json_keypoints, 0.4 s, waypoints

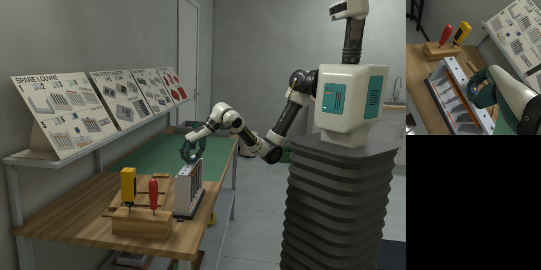R 473 -327 195, 10 -9 -99, 96 -27 12, 15, tips 15 36 123, 27 61 126, 4 70 126, -9 40 59, -19 35 60. Base. Camera 1118 667 580, -56 -80 -23, -82 57 2
{"arm": {"points": [461.2, -316.3, 313.8, 456.4, -322.1, 192.8, 489.6, -331.3, 196.9], "thumb": [15.1, 35.6, 122.7], "index": [26.5, 61.1, 125.5], "middle": [4.5, 69.6, 126.2], "ring": [-9.5, 40.0, 59.0], "little": [-18.6, 34.6, 59.8]}, "base": [0.0, 0.0, 0.000]}

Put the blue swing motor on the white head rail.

{"arm": {"points": [461.6, -317.0, 313.6, 456.0, -322.1, 192.5, 490.1, -331.7, 196.6], "thumb": [15.1, 33.4, 122.7], "index": [26.6, 63.3, 125.5], "middle": [4.5, 71.7, 126.2], "ring": [-9.7, 40.0, 58.4], "little": [-17.5, 34.8, 60.2]}, "base": [-0.1, 0.0, 0.000]}
